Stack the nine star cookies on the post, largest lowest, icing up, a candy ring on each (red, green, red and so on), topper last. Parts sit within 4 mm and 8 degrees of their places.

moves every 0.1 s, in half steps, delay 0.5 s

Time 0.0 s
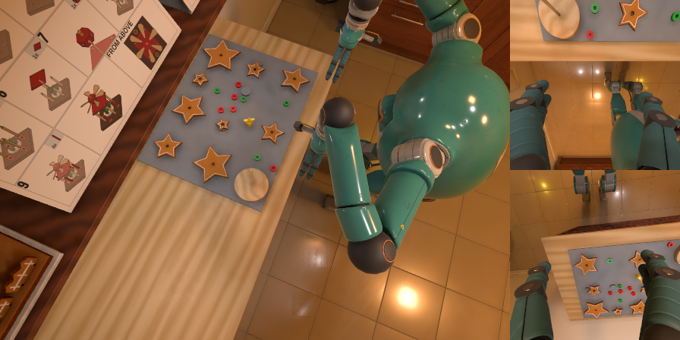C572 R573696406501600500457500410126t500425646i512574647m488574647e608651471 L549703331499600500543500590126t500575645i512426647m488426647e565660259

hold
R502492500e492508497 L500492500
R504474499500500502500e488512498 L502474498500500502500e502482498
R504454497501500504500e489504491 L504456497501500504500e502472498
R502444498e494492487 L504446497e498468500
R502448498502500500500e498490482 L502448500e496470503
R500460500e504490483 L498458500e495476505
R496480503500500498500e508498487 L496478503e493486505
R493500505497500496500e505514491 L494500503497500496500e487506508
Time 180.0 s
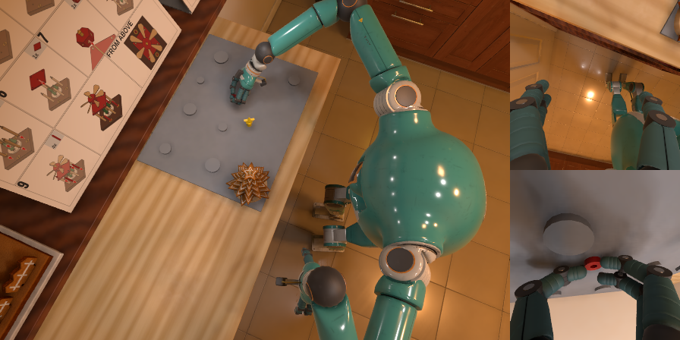C572 R484761411448582475520483403014t500481629i512514631m488510629e579676440 L537707242499600500510500599126t500575645i512426647m488426647e562683181

R514448409500498500500e492468486
R516448408t500502499e484470482
R518450407
R518450407500498500500m500501500
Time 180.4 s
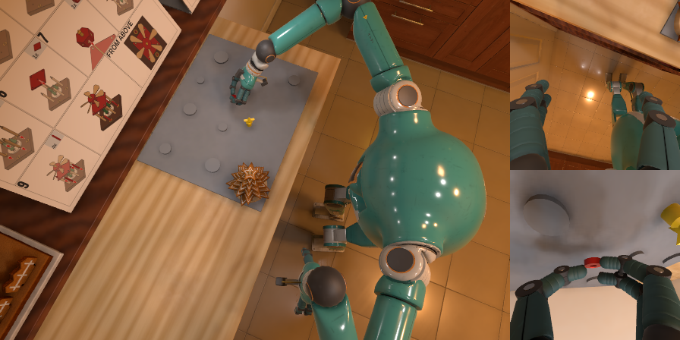C572 R486751402449582475521483404014t500481630i512514631m488511630e580672440 L537707242499600500510500599126t500575645i512426647m488426647e562683181

R517448410m500501501
R517446410497498499500i500497499e474466469
R519446409
R520446410t500501499
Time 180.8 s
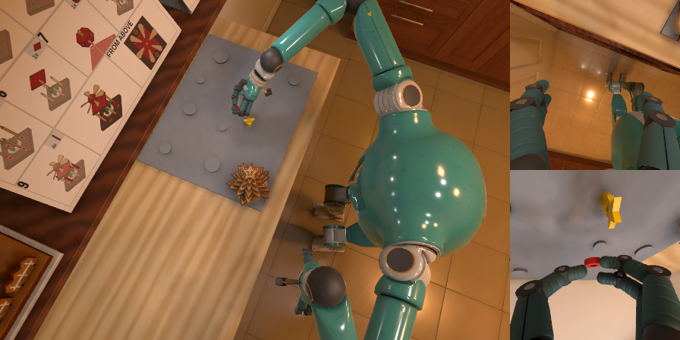C572 R489740383449582475522484404014t500481630i512514632m488509630e577665436 L537707242499600500510500599126t500575645i512426647m488426647e562683181

R521446412500498500500
R520444410e472458451
R518446411500498500500e473456444
R518450411e473458441
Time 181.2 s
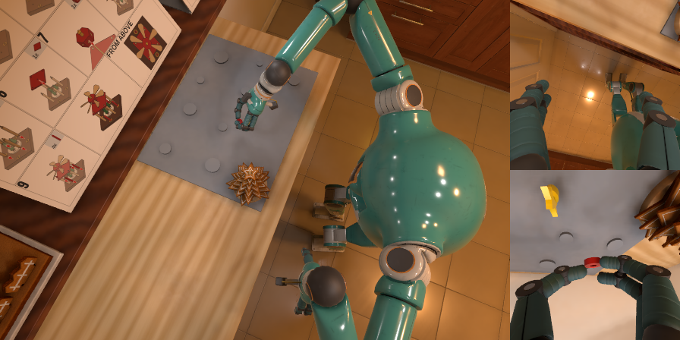C572 R493727361449582473523483404014t500481630i512514632m488510630e571659430 L537707242499600500510500599126t500575645i512426647m488426647e562683181

R516458412e472464440
R513476422500498500500e473472441
R508494434e475482447
R502506450e478490460
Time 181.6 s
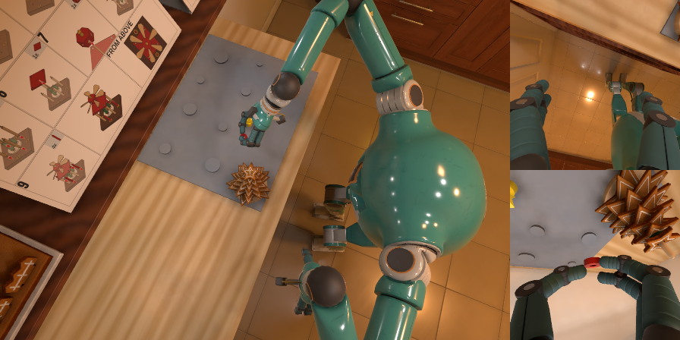C572 R497717344449582473523483404014t500480630i512514632m488510631e565650419 L537707242499600500510500599126t500575645i512426647m488426647e561683181

R501508467
R501506483
hold
hold
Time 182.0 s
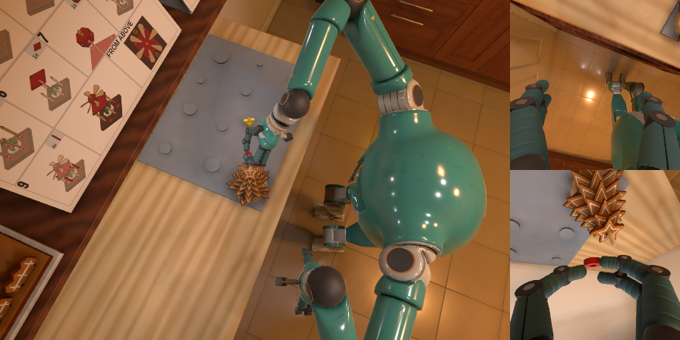C572 R500710326449582473524484404015t500480630i512514632m488510631e560644407 L537707242499600500510500599126t500575645i512426647m488426647e561683181

hold
hold
R503514501
R506524501
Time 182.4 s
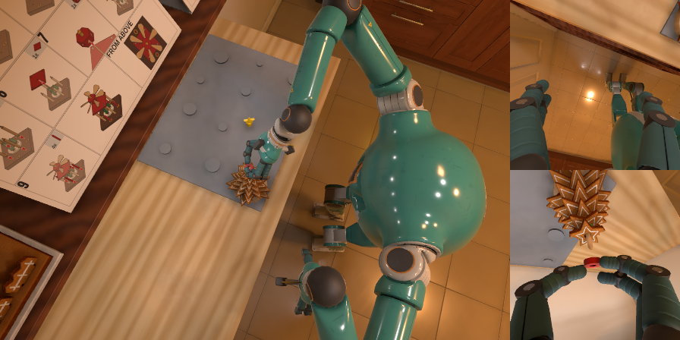C572 R500711320449582473524483404015t500480630i512514632m488510631e557643403 L537707242499600500510500599126t500575645i512426647m488426647e561683181

R506526501
R503522501
R500526500
R500528500
R500526500
